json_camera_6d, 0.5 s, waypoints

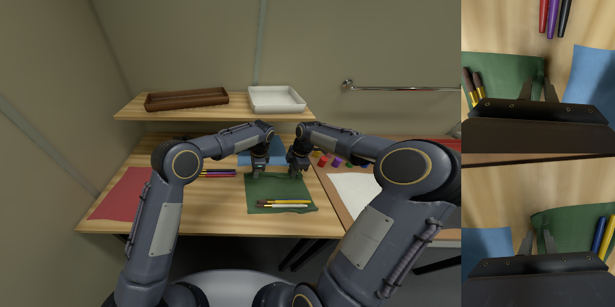R 274 87 688, 0 74 67, 1 67 -74, 22. L 109 88 687, 0 74 67, 0 -67 74, 22. Base. Head 0 42. Camera 549, 0 -74 -67
{"right": {"position": [0.274, 0.087, 0.688], "rotation": [1.000, -0.002, 0.006, 0.006, 0.673, -0.740], "gripper": 0.022}, "left": {"position": [0.109, 0.088, 0.687], "rotation": [-1.000, 0.001, 0.000, -0.001, -0.672, 0.740], "gripper": 0.022}, "base": [0.000, 0.000, 0.000], "head": [-0.001, 0.735]}

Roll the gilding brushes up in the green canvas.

{"right": {"position": [0.274, 0.062, 0.656], "rotation": [1.000, -0.003, 0.006, 0.006, 0.673, -0.739], "gripper": 0.022}, "left": {"position": [0.109, 0.062, 0.656], "rotation": [-1.000, 0.002, 0.000, -0.001, -0.673, 0.740], "gripper": 0.022}, "base": [0.000, 0.000, 0.000], "head": [-0.001, 0.736]}
